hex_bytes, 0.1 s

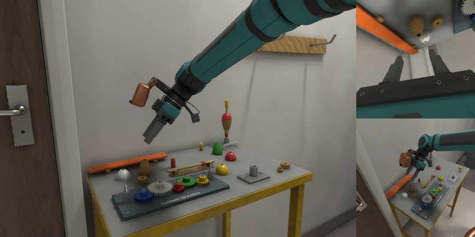R -96 175 683, -62 78 -12, 20 0 -98, 58. Camera 289, 0 17 98, 100 2 0

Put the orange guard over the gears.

7AD76884577A80375F79F
